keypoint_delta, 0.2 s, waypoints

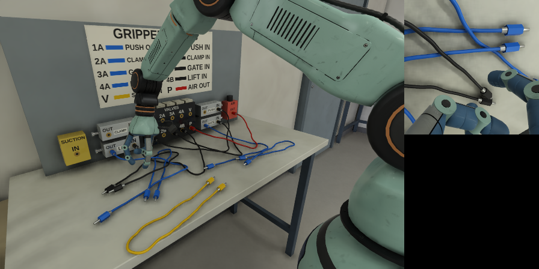R -197 336 605, -10 97 -22, -46 -24 -85, 43, tips 0 28 102, 26 15 147, -26 15 147. Base. Camera 413, 0 37 93, 100 1 0

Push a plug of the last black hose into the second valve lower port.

R500500500496498492504502508t500500499i494497500m506497500 B500500500
